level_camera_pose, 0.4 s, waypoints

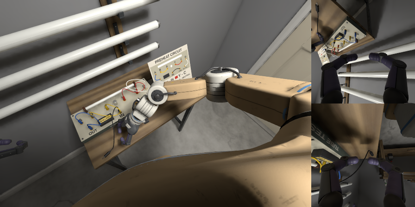R -165 619 189, -57 79 -24, 39 0 -92, 20, tips 0 -19 130, 0 18 130. L -439 431 116, 5 77 64, -100 0 7, 25, tips 0 21 130, 0 -20 131. Base. Head -21 59. Camera 1441, 0 86 51, 100 0 0
R459655297443579476539500408020t500500500i500500500 L390608279505577564400500507025t500500500i500500500 B500500500 E500500

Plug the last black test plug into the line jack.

B503488590
